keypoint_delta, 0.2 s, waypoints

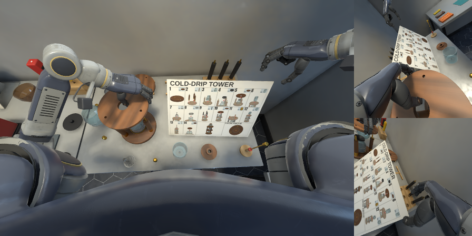R 348 350 329, -4 100 4, -68 -5 74, 67, tips 15 5 124, 24 88 125, 6 88 126, -10 40 66, -21 39 59. L -152 425 256, 1 100 0, -97 1 -26, 67, tips 14 -8 125, 24 -91 126, 7 -90 125, -10 -43 56, -22 -42 51. Base. Head -3 66. Camera 662, 0 91 41, 100 0 0

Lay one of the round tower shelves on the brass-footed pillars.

R500500500497500503504500497t500500500i501500500m500501500r500500499l500500500 L499526498513500504485501496t504449484i498527498m500530493r500500500l500500500 B500500500
